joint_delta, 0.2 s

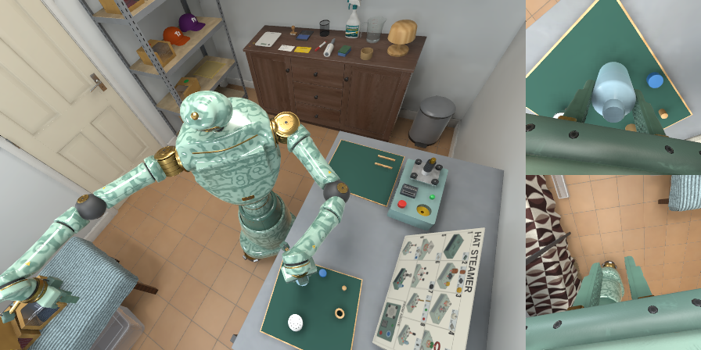R joints 114 63 -95 41 -140 130 -35, 460 -645 277, 0 0 -100, -57 -82 0, 32. L joints 74 24 -66 80 111 -125 99, 541 143 105, 1 0 -100, -10 99 0, 50. Torso joints 370. Base. Camera 740 151 1072, -58 -5 -81, 19 96 -19

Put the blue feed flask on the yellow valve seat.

R501501500503500501501500 L510567493550533500570497
